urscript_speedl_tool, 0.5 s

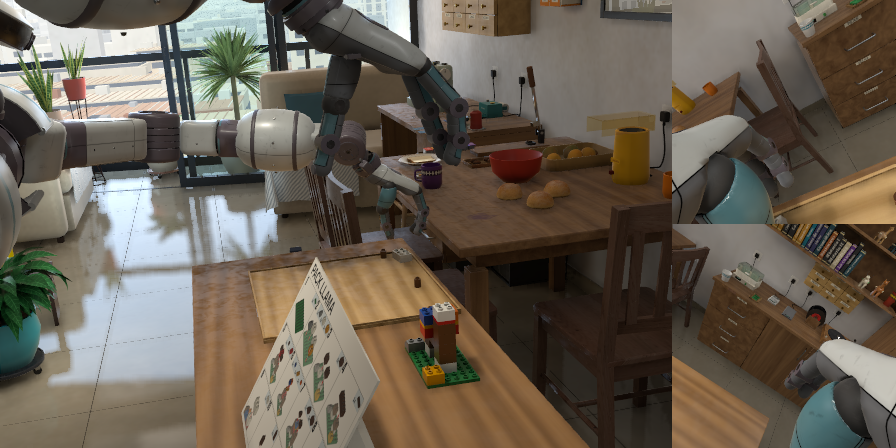R 41 184 828, 0 100 0, 98 0 21, 119, tips 21 -14 152, 30 130 154, 6 130 155. L 118 573 1738, -1 100 -1, -94 -1 -34, 46, tips 21 -25 153, 34 -91 154, 9 -92 155. Base. Camera 684, -2 30 95, 100 7 0

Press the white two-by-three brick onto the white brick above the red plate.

speedl(in_tool([0.000, 0.000, 0.000, 0.00, 0.00, 0.00]), a=5) # right
rq_move(0) # right
set_thumb([0.000, 0.000, 0.000]) # right
set_index([0.000, 0.000, 0.000]) # right
set_middle([0.000, 0.000, 0.000]) # right
speedl(in_tool([-0.121, -0.035, 0.078, 0.01, 0.00, -0.05]), a=5) # left
rq_move(155) # left
set_thumb([0.000, 0.000, 0.000]) # left
set_index([0.000, 0.000, 0.000]) # left
set_middle([0.000, 0.000, 0.000]) # left
set_base([0.000, 0.000, 0.000])
